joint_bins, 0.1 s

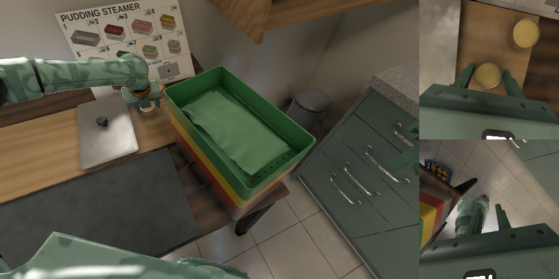R joints 111 73 -95 125 133 -113 90, 397 -320 985, -1 0 -100, -1 -100 0, 28. L joints 88 46 -102 82 85 -76 100, 600 343 805, 28 18 -94, 54 -84 -1, 63. Torso joints 280. Base. Head 12 55. Camera 161 15 1304, 56 12 -82, 21 -98 0

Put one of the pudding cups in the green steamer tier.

128 128 128 128 128 128 128 66 127 128 128 128 127 129 128 145 128 128 128 128 128 128
